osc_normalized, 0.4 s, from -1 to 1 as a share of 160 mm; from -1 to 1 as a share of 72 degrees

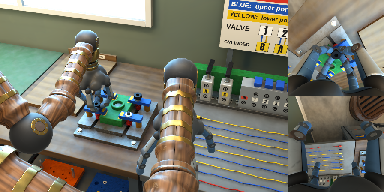R 620 -163 223, 0 0 -100, 0 100 0, 195, tips 0 -110 179, 109 0 179, 0 109 179, -109 0 179. L 487 308 104, 0 1 -100, -87 50 0, 26, tips 0 22 178, 21 -5 178, -5 -24 177, -24 4 178. Base. Camera 328 -757 952, 25 75 -61, 94 -34 -3

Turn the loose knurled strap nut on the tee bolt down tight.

[0.000, 0.000, 0.000, 0.000, 0.000, 0.000, -1.00, 0.000, 0.000, 0.000, 0.000, 0.000, 0.000, 0.000, 0.000, 0.000, 0.000, 0.000, 0.000, 0.003, -0.001, -0.001, 0.004, -0.001, -0.186, 0.88, 0.000, 0.000, 0.000, 0.000, 0.010, -0.001, 0.011, 0.000, -0.001, 0.001, -0.006, 0.000, 0.000, 0.000, 0.000]
